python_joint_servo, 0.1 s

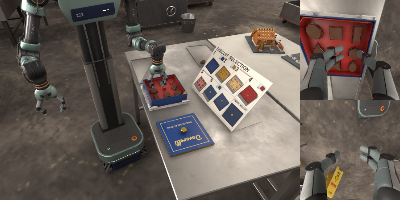R joints -1 27 113 29 -110 -79, 402 -341 152, 0 0 -100, 0 100 0, 50, tips 0 -34 145, 12 33 146, -12 33 146. L joints -2 -2 109 -3 -107 78, 404 227 104, 0 0 -100, -19 -98 0, 33, tips 0 26 145, 12 -24 146, -12 -24 146. Torso joints 904. Base. Camera 1267 -223 822, -69 32 -65, 44 90 -4
right.servo_j([-0.013, 0.470, 1.969, 0.501, -1.912, -1.383])
right.gripper.move(0.050)
right.move_thumb(0.000, -0.034, 0.145)
right.move_index(0.012, 0.033, 0.146)
right.move_middle(-0.012, 0.033, 0.146)
left.servo_j([-0.029, -0.040, 1.904, -0.044, -1.871, 1.368])
left.gripper.move(0.033)
left.move_thumb(0.000, 0.026, 0.145)
left.move_index(0.012, -0.024, 0.146)
left.move_middle(-0.012, -0.024, 0.146)
torso.move(0.904)
base.move(0.000, 0.000, 0.000)

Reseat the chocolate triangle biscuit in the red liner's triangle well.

right.gripper.move(0.049)
left.servo_j([-0.150, 0.107, 2.024, 0.107, -1.871, 1.424])
left.move_index(0.012, -0.024, 0.147)
